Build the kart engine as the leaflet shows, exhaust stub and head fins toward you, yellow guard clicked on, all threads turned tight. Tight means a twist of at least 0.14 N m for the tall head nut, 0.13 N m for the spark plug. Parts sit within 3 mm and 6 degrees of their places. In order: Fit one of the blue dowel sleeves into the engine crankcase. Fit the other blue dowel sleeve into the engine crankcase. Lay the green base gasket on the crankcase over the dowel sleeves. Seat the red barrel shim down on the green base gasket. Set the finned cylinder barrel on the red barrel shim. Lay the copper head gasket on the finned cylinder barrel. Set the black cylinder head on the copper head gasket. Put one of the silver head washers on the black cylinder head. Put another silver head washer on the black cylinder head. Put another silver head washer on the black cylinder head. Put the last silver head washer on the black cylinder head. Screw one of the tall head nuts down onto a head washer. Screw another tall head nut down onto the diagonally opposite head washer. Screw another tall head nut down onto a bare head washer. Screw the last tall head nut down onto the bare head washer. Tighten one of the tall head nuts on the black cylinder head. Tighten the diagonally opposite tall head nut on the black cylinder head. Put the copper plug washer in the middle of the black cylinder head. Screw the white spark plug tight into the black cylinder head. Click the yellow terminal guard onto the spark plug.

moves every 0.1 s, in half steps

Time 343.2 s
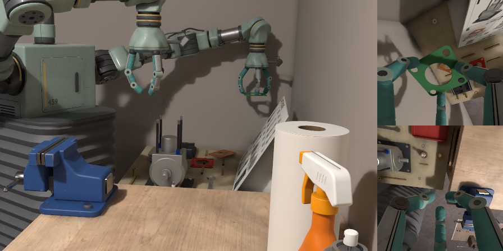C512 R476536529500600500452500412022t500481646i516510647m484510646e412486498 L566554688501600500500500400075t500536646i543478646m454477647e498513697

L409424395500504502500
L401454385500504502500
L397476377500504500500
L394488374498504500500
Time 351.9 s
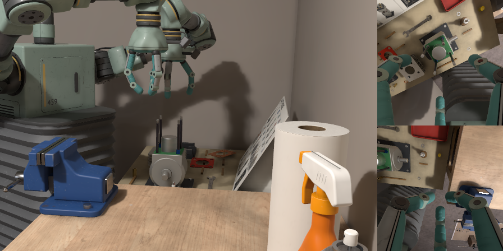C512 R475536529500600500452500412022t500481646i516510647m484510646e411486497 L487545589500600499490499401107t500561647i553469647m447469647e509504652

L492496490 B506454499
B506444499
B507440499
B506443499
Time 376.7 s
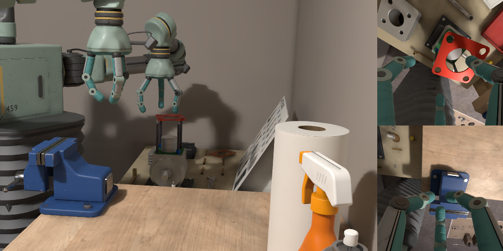C512 R457536496500600500452500412022t500481646i516510647m484510646e394486465 L480559596500600500586500449103t500560647i551470648m449471647e485528660

L508496490500468500500
L506496490500466500500
L506496490500466500500
L506496490500466498500
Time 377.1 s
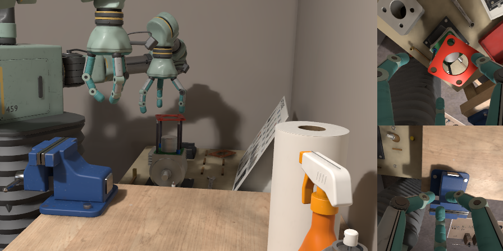C512 R457536496500600500452500412022t500481646i516510647m484510646e394486465 L481558595500600500594500466115t500566647i557467647m443467647e486527659

L508498490500466498500
L508498490500466500500e504496491
L508498488500466500500
L508496488500466500500
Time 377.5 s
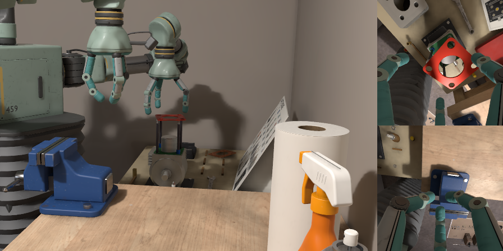C512 R457536496500600500452500412022t500481646i516510647m484510646e394486465 L483558593500600500599500484115t500566647i557467647m443467647e487527658

L506496489500466500500
L506496490500466500500
L506498490500466500500
L507498492500468498500e503494493
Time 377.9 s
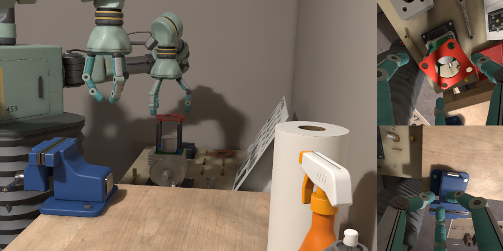C512 R457536495500600500452500412022t500481646i516510647m484510646e394486465 L484558592500600500600500502115t500566647i557467647m443467647e487527656

L507498492500474498500e502492498
L503496495500480498500
L501496496
L498498498500494500500
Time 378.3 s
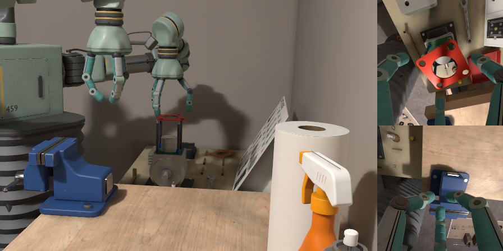C512 R457536496500600500452500412022t500481646i516510647m484510646e394486465 L485558591500600500599500513115t500566647i557467647m443467647e488526656

L498498498
hold
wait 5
L498510498500498500500
L500522498500496500500
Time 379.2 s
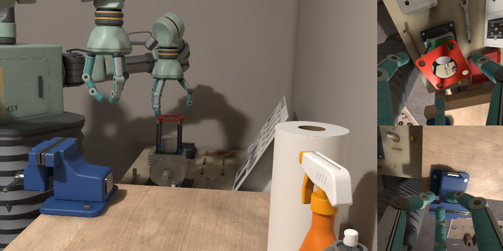C512 R457536496500600500452500412022t500481646i516510647m484510646e394486465 L485559591500600500599500513115t500566647i557467647m443467647e488526655

L500532498
L500530498
L498522498
hold
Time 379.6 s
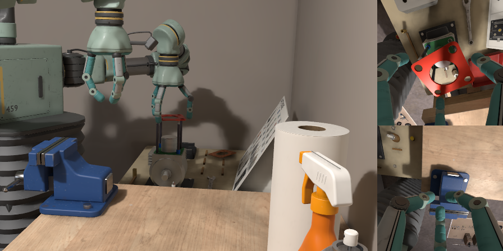C512 R457536496500600500452500412022t500481646i516510647m484510646e394486465 L486564591500600500599500515115t500566647i557467647m443467647e488529656

hold
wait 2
Lt500491500i494503500m507504500
Lt500487500i491505500m510506500
Li491505500m510506500
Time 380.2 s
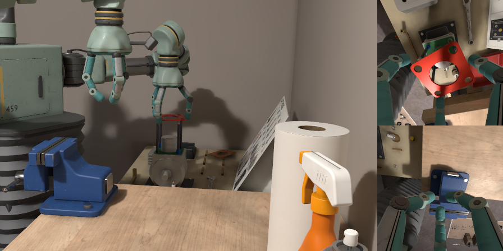C512 R457536496500600500452500412022t500481646i516510647m484510646e394486465 L486564591500600500599500515103t500558647i552470647m449470647e488529656

Li491505500m510506500
Lt500506500i498501500m503501500
Lt500501500i491505500m510505500
Lt500493500i484508499m516508499
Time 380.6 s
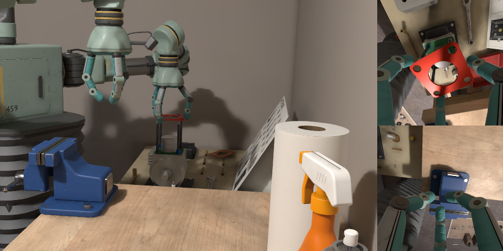C512 R457536496500600500452500412022t500481646i516510647m484510646e394486465 L486564591500600500599500515098t500558647i550472647m452473647e488529656

Lt500489499i482509498m519510498
Lt500491500m518508498
Li482507499m519507498
hold
Li482506499
